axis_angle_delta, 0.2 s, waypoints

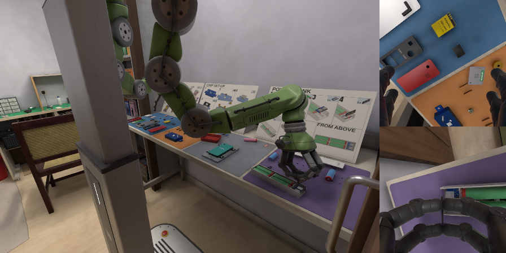R 279 -512 50, -20 -30 -93, 23 91 -35, 0, tips 18 -7 129, 18 7 130, -18 7 130, -18 -7 130. L 411 344 138, 0 0 -100, 81 -59 0, 126, tips 18 74 147, 18 -74 147, -18 -74 147, -18 74 147. Base. Camera -280 -604 409, 65 68 -34, 71 -70 -6

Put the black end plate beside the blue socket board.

right position: -0.7 -0.5 -0.9; rotation: -0.18 0.13 0.98 6.5; thumb: 0.0 0.9 -0.6; index: 0.0 -1.5 -1.1; middle: 0.0 -1.5 -1.1; ring: 0.0 1.6 -1.1
left position: 0.0 0.0 0.0
base: 0.0 0.0 0.0
